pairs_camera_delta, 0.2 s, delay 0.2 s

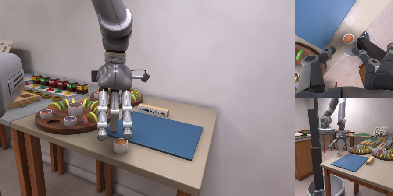R -102 70 566, -6 97 25, 19 25 -95, 50, tips 0 -38 176, 30 124 157, 0 35 178, -30 124 157. Base. Camera 333, 7 -95 -29

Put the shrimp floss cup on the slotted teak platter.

position x=+24 y=+35 z=-5 rotation rx=+0.0 ry=+1.0 rz=+0.0 grip=+1 thumb thumb_x=+0 thumb_y=+0 thumb_z=+0 index index_x=+0 index_y=+0 index_z=+0 middle middle_x=+0 middle_y=+0 middle_z=+0 ring ring_x=+0 ring_y=+0 ring_z=+0
